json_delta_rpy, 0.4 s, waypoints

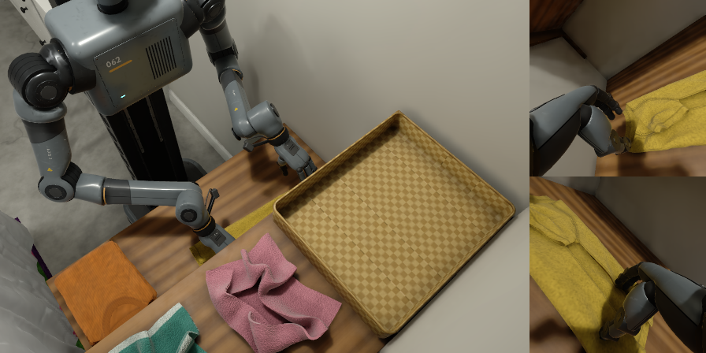R 499 -51 799, 2 1 -100, 98 20 3, 82, tips 17 -2 124, 28 96 125, 6 97 125, -17 96 121. L 467 228 904, 13 3 -99, -96 -24 -13, 46, tips 17 -16 124, 26 -78 125, 6 -78 124, -15 -78 121. Base. Camera 875 -259 2010, -37 33 -87, 64 77 2

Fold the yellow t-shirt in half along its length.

{"right": {"position": {"x": -20.7, "y": -6.2, "z": -2.0}, "rotation": {"roll": 0.1, "pitch": 0.0, "yaw": -7.3}, "thumb": {"thumb_x": 0.4, "thumb_y": -0.8, "thumb_z": 0.0}, "index": {"index_x": -0.1, "index_y": 0.0, "index_z": 0.0}, "middle": {"middle_x": 0.0, "middle_y": -0.5, "middle_z": 0.3}, "ring": {"ring_x": -0.4, "ring_y": -0.7, "ring_z": 0.0}}, "left": {"position": {"x": 0.9, "y": 0.0, "z": 0.2}, "thumb": {"thumb_x": 0.1, "thumb_y": 0.2, "thumb_z": 0.0}, "index": {"index_x": 0.4, "index_y": 0.4, "index_z": 0.0}, "middle": {"middle_x": 0.0, "middle_y": -0.1, "middle_z": 0.0}, "ring": {"ring_x": 0.0, "ring_y": 0.3, "ring_z": 0.0}}}
